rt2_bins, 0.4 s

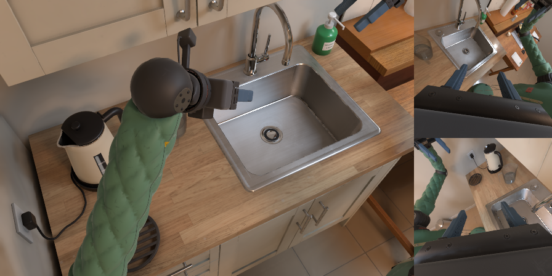R 641 -24 1408, 2 77 -64, 95 -21 -22, 78. L 558 332 1408, 27 -70 -66, -76 -58 30, 69. Camera 155 571 1930, 52 -24 -82, -44 -90 -1

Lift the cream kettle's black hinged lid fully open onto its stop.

0 127 163 107 131 124 88 141 138 146 112 105 109 103 146
